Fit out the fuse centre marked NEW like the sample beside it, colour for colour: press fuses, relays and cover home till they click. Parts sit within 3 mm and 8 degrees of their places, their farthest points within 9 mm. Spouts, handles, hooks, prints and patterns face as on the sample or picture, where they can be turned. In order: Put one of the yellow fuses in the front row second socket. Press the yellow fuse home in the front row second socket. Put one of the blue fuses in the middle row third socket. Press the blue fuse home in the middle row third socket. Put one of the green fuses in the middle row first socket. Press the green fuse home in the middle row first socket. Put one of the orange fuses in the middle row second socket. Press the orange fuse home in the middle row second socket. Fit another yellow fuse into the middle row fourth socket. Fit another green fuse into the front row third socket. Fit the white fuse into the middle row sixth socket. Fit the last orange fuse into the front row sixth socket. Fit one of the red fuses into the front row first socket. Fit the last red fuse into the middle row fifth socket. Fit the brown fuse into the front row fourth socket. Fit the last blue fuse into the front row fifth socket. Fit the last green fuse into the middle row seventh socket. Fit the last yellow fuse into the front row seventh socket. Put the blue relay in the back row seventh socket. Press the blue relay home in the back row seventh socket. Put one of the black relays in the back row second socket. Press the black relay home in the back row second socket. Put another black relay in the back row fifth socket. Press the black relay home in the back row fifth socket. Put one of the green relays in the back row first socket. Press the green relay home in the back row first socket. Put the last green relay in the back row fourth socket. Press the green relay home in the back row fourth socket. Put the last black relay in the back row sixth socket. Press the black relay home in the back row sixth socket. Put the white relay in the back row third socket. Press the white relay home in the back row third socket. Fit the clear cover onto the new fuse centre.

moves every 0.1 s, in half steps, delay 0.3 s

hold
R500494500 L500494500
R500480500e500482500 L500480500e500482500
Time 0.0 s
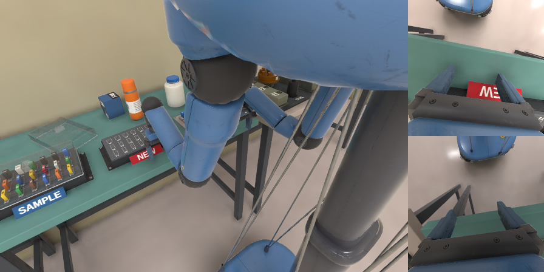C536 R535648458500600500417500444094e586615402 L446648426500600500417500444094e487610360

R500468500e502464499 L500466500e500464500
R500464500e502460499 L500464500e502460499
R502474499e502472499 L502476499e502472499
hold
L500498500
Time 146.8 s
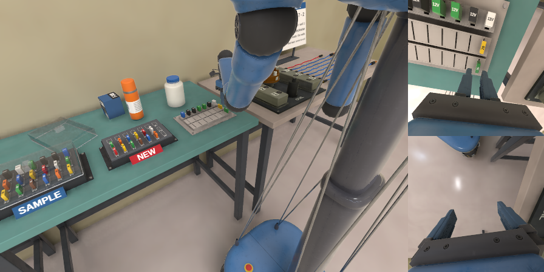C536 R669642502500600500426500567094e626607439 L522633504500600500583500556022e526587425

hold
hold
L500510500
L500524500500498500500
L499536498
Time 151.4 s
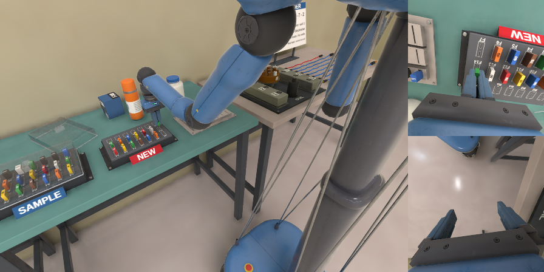C536 R669642502500600500426500567094e626607439 L437633463501600500417500444009e491590406

L500512500
L500518500
L500520500
L500522500
L500530500
L500528500498500501500
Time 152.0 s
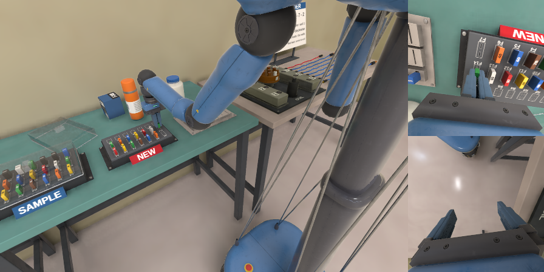C536 R669642502499600500426500567094e626607439 L437636463501600500417501444009e491590405

L500528500
L498524501
hold
hold
hold
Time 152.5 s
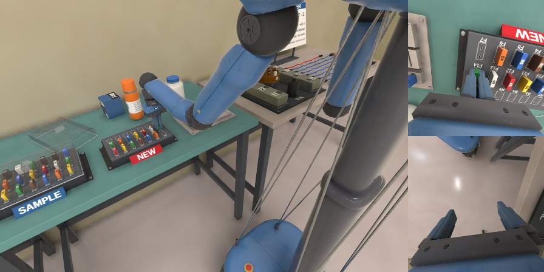C536 R670642501499600500426499567094e626607439 L437638463499600500417499444009e491591405

L500512500
L500504500499500498510
L500502500
hold
hold
hold
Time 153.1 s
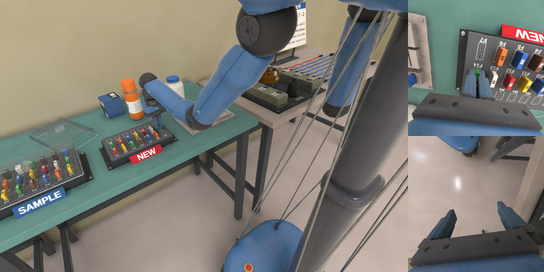C536 R669642502500600500426500567094e626607439 L437639463500600500417500444009e492591405

L498498501
L498496501500500500503
L500492500
L502482499
L502470499
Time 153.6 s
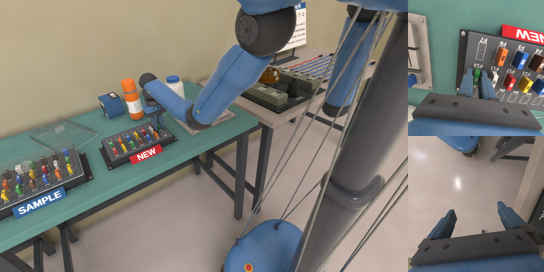C536 R669642502500600500426500567094e626607439 L437639463500600499417500444019e491591405

L505462504500506500500
L517468512500520500500
L533480523500538500500
L552492535500560500500
L568498546500580500500
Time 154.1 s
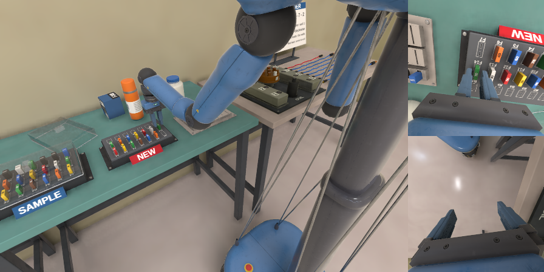C536 R669642502500600500426500567094e626607439 L438632463500600500415500447022e492590407

L579500553500592500500
L584500557500596500500
L584500557500598500500
L582500558500598500500
L582500558499598498500
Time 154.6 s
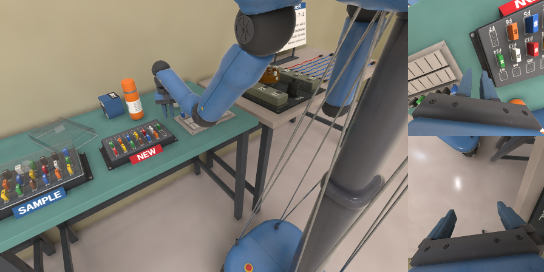C536 R669642502500600500426500567094e626607439 L453630474500600500400500505022e498591410

L584500557499598498500
L584498557502598499500
L582498558502598499500
L584500557500600500500
L584500557500600500500
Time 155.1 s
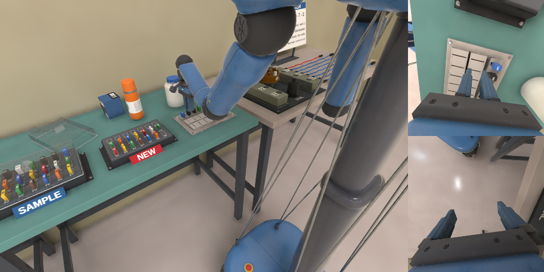C536 R669642502500600500426500567094e626607439 L479630491500600499455500589022e509588420

L582498558502598499500
L581498556502594499500
L572500548502584499500
L559502540500570500500
L539512528500548500500
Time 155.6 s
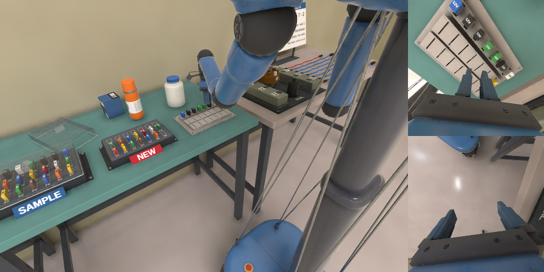C536 R669642502500600500426500567094e626607439 L500630506500600500538500592022e516582428

L522522516502528499500
L509522505502512499500
L501518502
L499510498
hold
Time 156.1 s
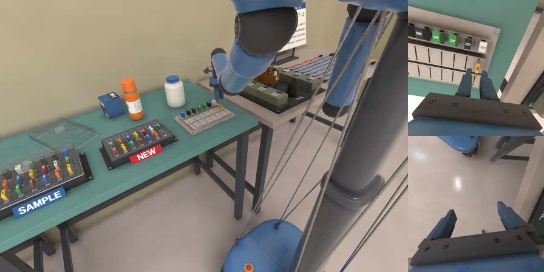C536 R669643502500600500426500567094e626607439 L514633516500600500583500556022e522575436

hold
hold
L500512500
L498526501
L500534500
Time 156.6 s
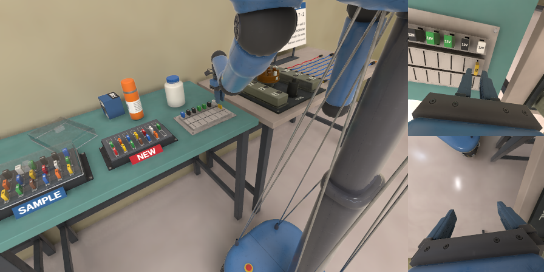C536 R669642502500600500426500567094e626607439 L515635516500600500583500555022e522575436

L500538500
L500530500
L500516500500498500479
L500506500
hold
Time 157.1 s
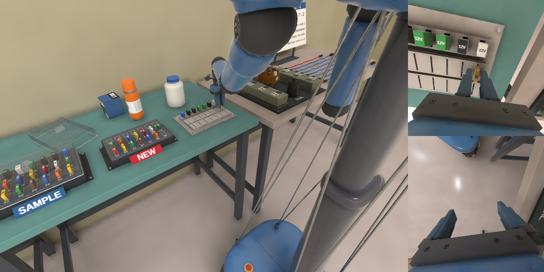C536 R669642502500600500426500567094e626607439 L514644516500600500583500556022e522574437

hold
hold
hold
hold
L500492500
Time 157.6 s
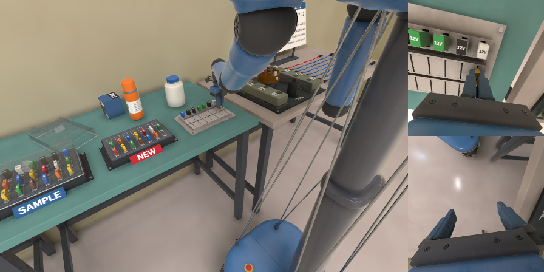C536 R669642502500600500426500567094e626607439 L514645516500600500583500556009e522573437

L500480500
L499462498
L496448495500496500500
L486440485500482500500
L472440474500464500500
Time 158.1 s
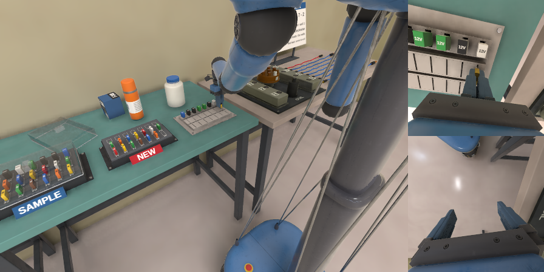C536 R669642502500600500426500567094e626607439 L514640516500600500583500556009e522575437

L454454457500442500500
L438472442500420500500
L428488432499406498500
L422498429497402500500
L419502428497400500500
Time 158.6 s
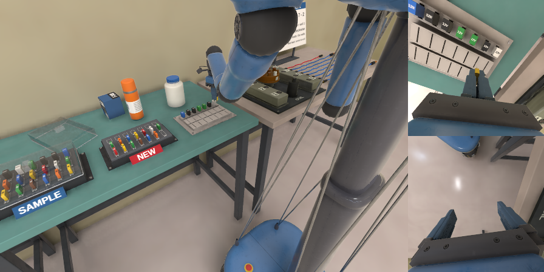C536 R669643502499600500426500567094e626607439 L507627509500600501558499582009e519580431

L421500430500398500500
L422500429503398500500
L422500429504398502500
L421500430506398501500
L421500430507400500500
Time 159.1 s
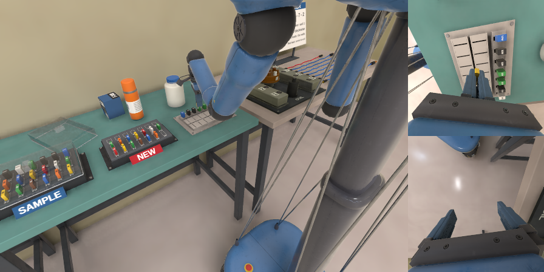C536 R669642502499600500426500567094e626607439 L483626487500600502457499590009e510592415

L421500430507400500500
L421500430506400501500
L421500430504400499500
L425500432505402496500
L438502442502416496500
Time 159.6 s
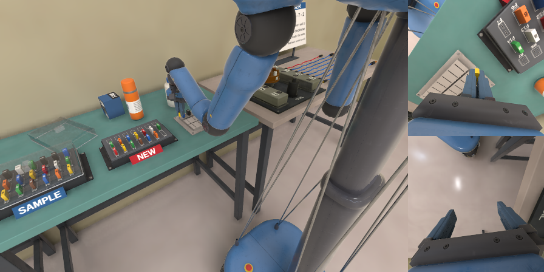C536 R669642502499600500426500567094e626607439 L463626469497600506403495524009e505597404

L452504454499436496500
L468516469495458494500
L487526483492478493500
L498526494494492495500
L499520498495498496500
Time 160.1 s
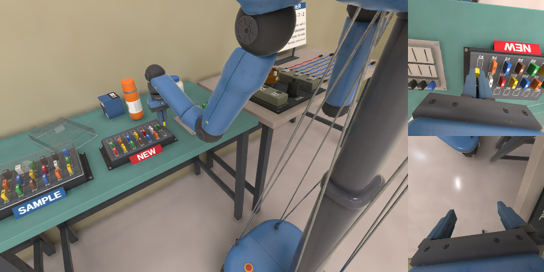C536 R669642501500600500426500567094e626607439 L445627453496600505414499449009e500598397

L500510500
hold
hold
hold
L500506500
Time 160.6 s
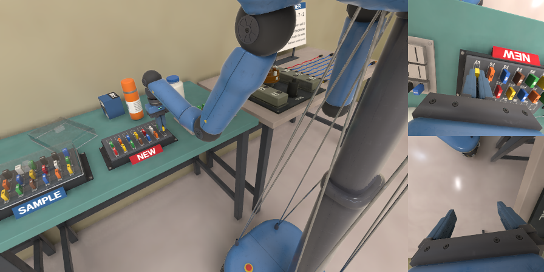C536 R669642502500600500426500567094e626607439 L444633452500600500417499444009e498597397

L500512500
L500516500
L500520500
L500524500
L500534500
L498528501
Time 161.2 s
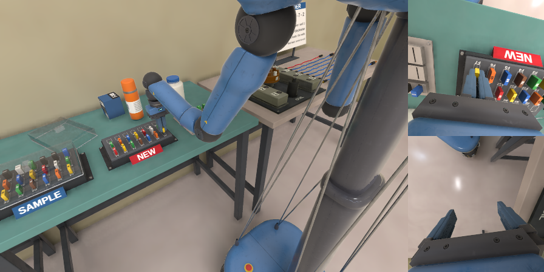C536 R669642502500600500426500567094e626607439 L444635452500600500417499444009e498598397

L500526500500500497500
L500524500
hold
hold
L500512500
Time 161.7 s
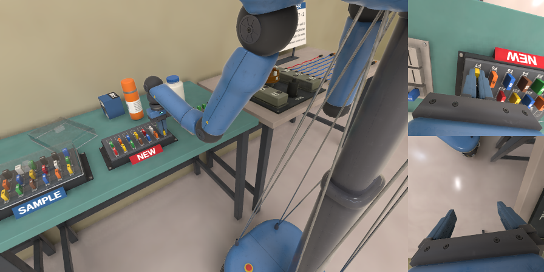C536 R670642501499600500426499567094e626607439 L444638452499600500417500444009e499598396

L500502500499500498510
L500500500
hold
hold
hold
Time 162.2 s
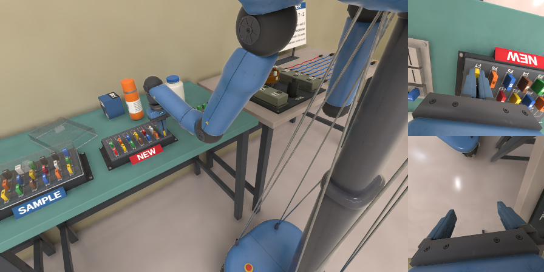C536 R669643501499600500426500567094e626607439 L444639452500600500417500444009e499598396

hold
L500498500500500500507
L500490500
L500482500
L501468502
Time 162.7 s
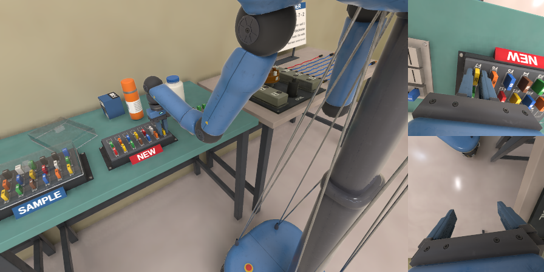C536 R669642502500600500426500567094e626607439 L444639452500600500417500444019e499598396

L506460505
L519470521
L532484538
L550494555
L564500570500502500500
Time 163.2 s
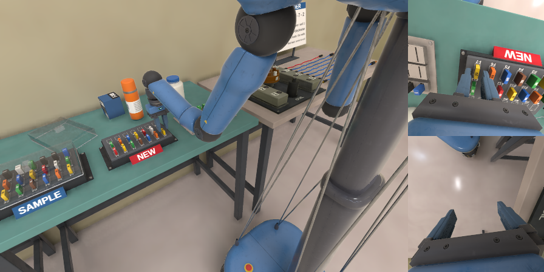C536 R669642502500600500426500567094e626607439 L445632453500600500417500444026e498597397

L568500579
L569498580
L565500571
L555500561
L539504544
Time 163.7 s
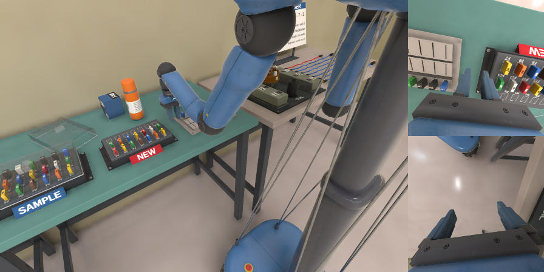C536 R669642502500600500426500567094e626607439 L459630469500600500417500445026e502595405

L522508526
L510514510
L502514503
L500510500
hold
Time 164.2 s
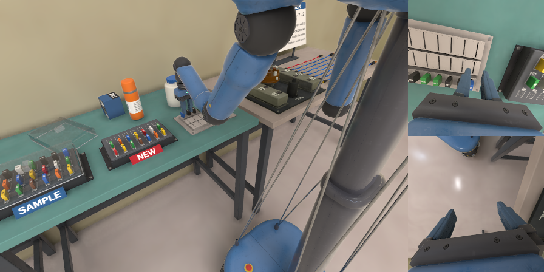C536 R669642502500600500426500567094e626607439 L472631484500600500417500444026e506592413

hold
hold
B502500500
B508500500
B517500500
B524500500
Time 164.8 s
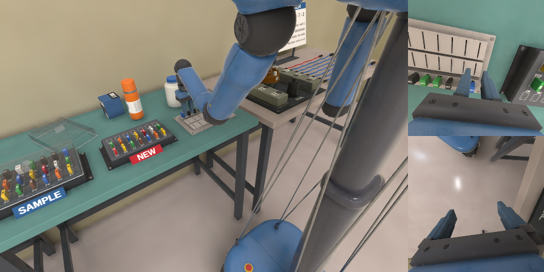C536 R669642502500600500426500567094e626607439 L473633484500600500417500444026e506592414

B527500500
B526500500
B523500500
B516500500
hold
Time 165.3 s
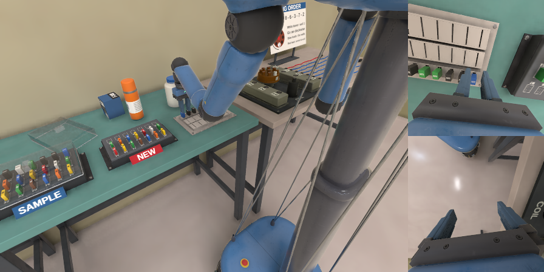C536 R664642509499600500426500567094e621607447 L467633492500600500417500444026e501592421

hold
hold
hold
hold
hold
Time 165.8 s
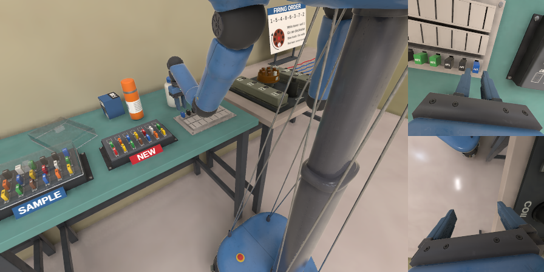C536 R659643516500600500426500567094e616607453 L463634498500600500417500444026e497592427

hold
hold
hold
hold
hold
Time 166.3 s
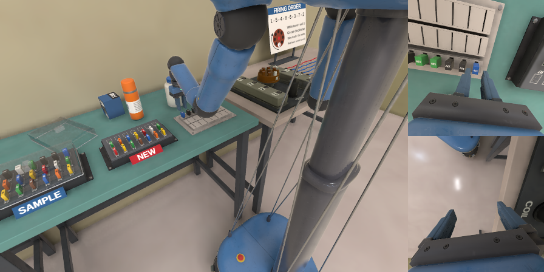C536 R660643516500600500426500567094e617607452 L463634498500600500417500444026e497592427

hold
hold
hold
hold
L500512500500498500500
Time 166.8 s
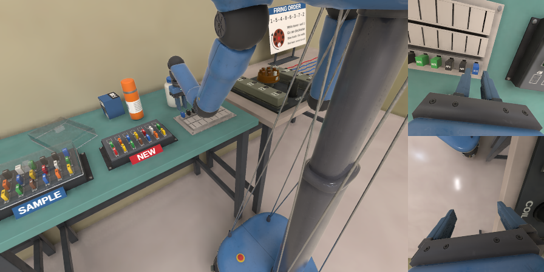C536 R660642515499600500426500567094e617607452 L463633498500600500417500445026e497592427

L500528500
L500542500
L500546500
L500534500
L500520500
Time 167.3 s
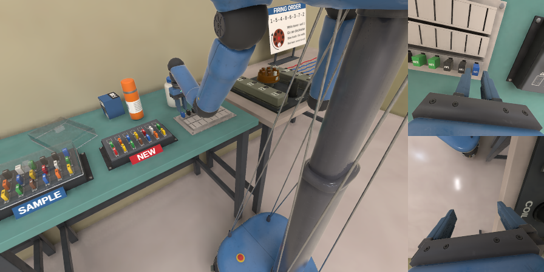C536 R660642515500600500426500567094e617607452 L463638498500600500417500444026e497592426

hold
hold
L500498500500498500474
hold
hold
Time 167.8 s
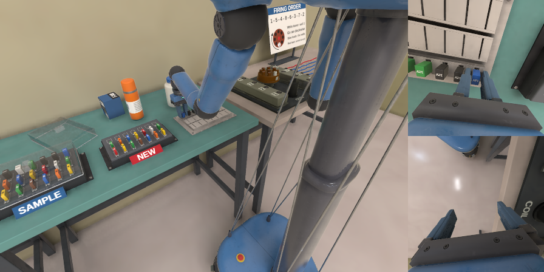C536 R660642515500600500426500567094e617607452 L463645498500600500417500444026e497593426

hold
hold
hold
hold
L500492500
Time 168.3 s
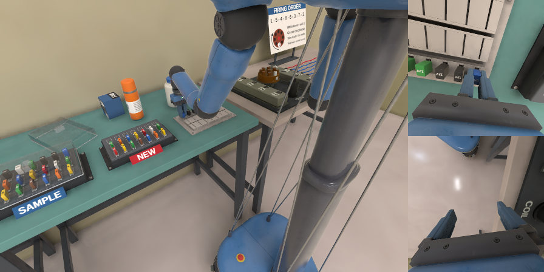C536 R660642515500600500426500567094e617607452 L463645498500600500418500443016e497593426

L499484498
L499468498
L496454498
L487444490
L474442480
L456454469
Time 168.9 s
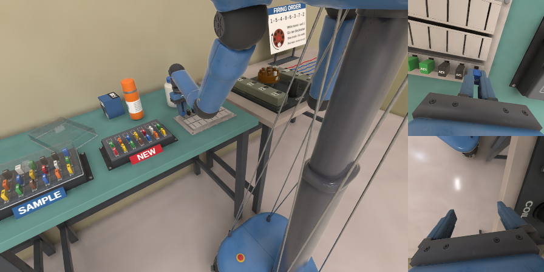C536 R660642515500600500426500567094e617607452 L463639498500600500418500443015e497592426

L440470458
L428484449500502500500
L422494444
L422500444
L427500448
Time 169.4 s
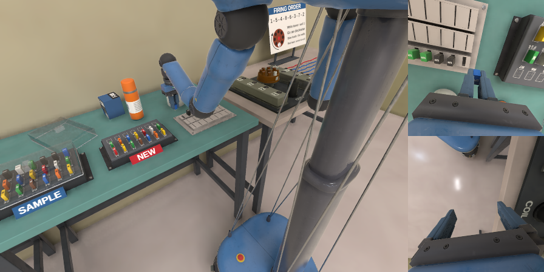C536 R660642515499600500426500567094e617607452 L454628491500600500418500443015e492592425

L440502455
L454506467
L473516481
L488526491
L496526498
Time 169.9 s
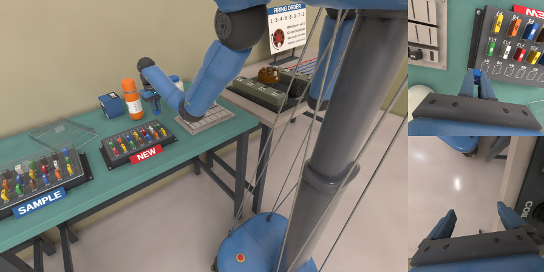C536 R660642515500600500426500567094e617607452 L433627477500600500417501444015e484592419

L499518498
hold
L502502499
hold
hold
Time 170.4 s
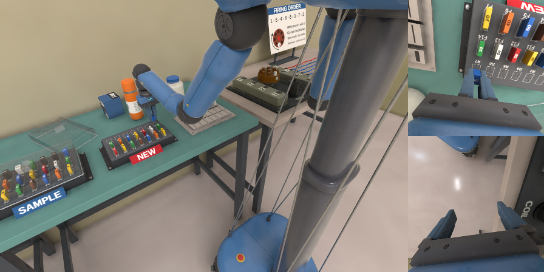C536 R660642515500600500426500567094e617607452 L429633474500600500417500444015e483592417

hold
hold
L501500502
hold
hold
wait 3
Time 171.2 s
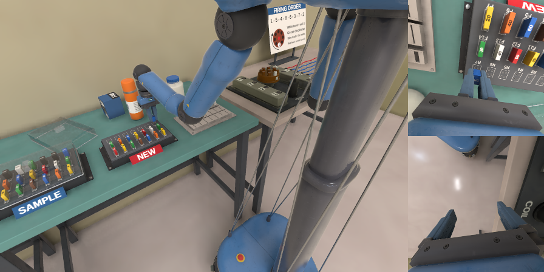C536 R660642515500600500426500567094e617607452 L429633474500600500417500444015e483592417

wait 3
L499504498
L499512498
L502518499
L502520499
L500522500
L500528500
L500532500
L500536500
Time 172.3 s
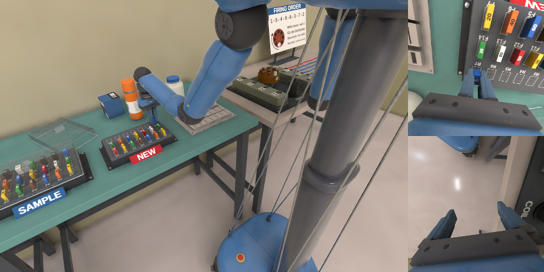C536 R660642515499600500426500567094e617607452 L429636474500600500417500444015e484592417

hold
hold
hold
hold
hold
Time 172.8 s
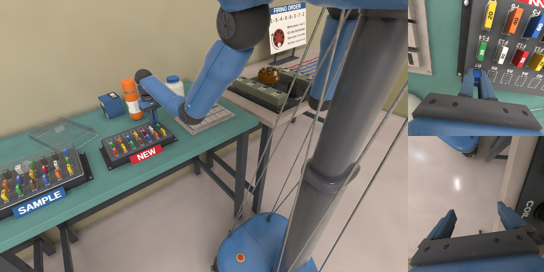C536 R660643515499600500426499567094e617607452 L429638474499600501417500444016e484593417

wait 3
L500512500
L500504500499500498510
L500502500
L500500500
hold
L500496500
L500484500
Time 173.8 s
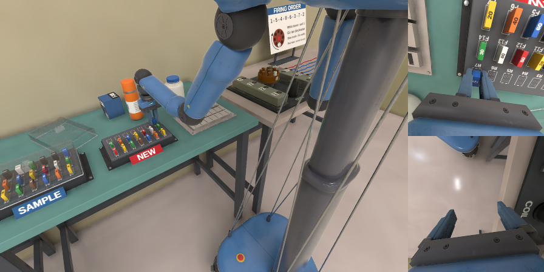C536 R660642515500600500426500567094e617607453 L429638474500600500417500444025e484593417

L500470500
L500464500
L500466500
L500478500
L500490500
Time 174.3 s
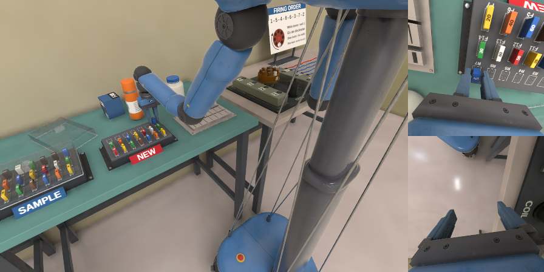C536 R660642515500600500426500567094e617607453 L429633474500600500417500444025e483592417

hold
hold
L502500499500500500475
hold
hold
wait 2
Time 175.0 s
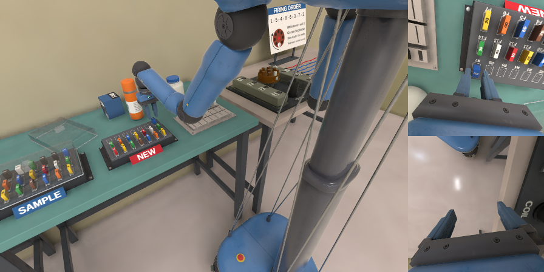C536 R660642515500600500426500567094e617607452 L430630474500600500417500444025e483592418

hold
L500502500
L500512500
L500520500
L499526498
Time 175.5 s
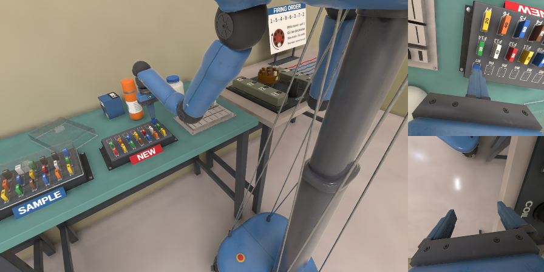C536 R660642515500600500426500567094e617607452 L430630474500600500417500444000e483592418

L499530498
L499536498
L497538500
L497538500
hold
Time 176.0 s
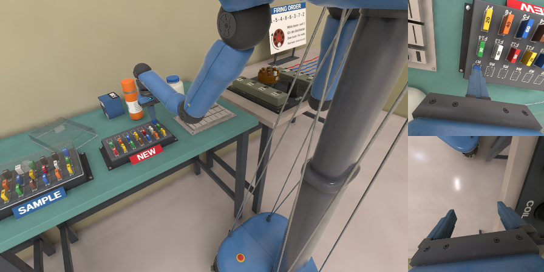C536 R661642515499600500426499567094e617607452 L430632474499600501417499444000e483592418

L497538500498500497500
hold
hold
L497542500
L497548500
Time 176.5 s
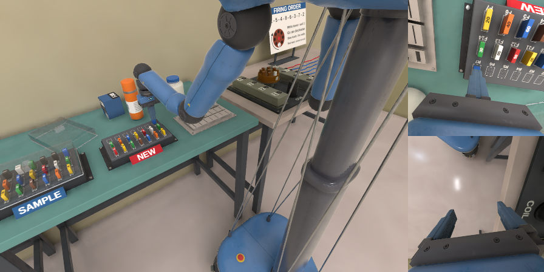C536 R661643515499600500426499567094e617607452 L430632474499600501417500444000e483592418

L499544498
L499548498
hold
hold
hold
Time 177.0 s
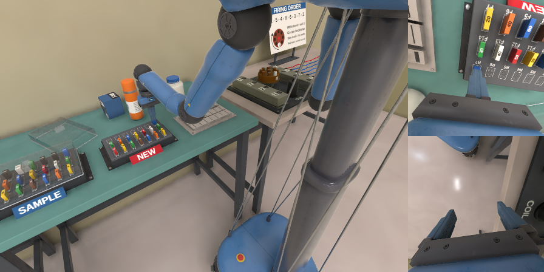C536 R661643515499600500426499567094e617607452 L430633474499600501417499444000e483592418

L497522500
L500498500498500497525
L505488504
L512482509
L532484518
L550488529
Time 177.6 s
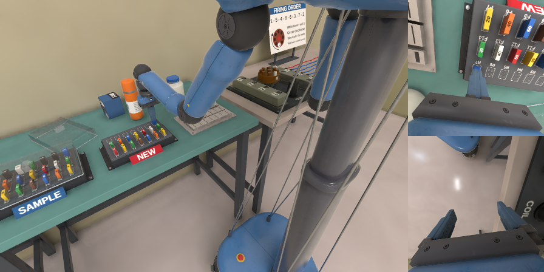C536 R660643515499600500426500567094e617607452 L430633474500600499417500444000e483592418

L563494542501502502500
L571500554
L575502558
L577502557
L578500556
